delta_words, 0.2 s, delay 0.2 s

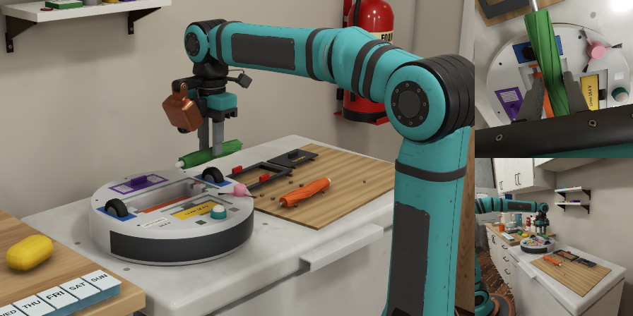R -52 521 1570, 0 100 0, 73 0 -68, 28. Camera 684, 0 33 94, 100 -1 0

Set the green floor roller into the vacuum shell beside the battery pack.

R left 74 down 42 near 66 cw 1 close 3
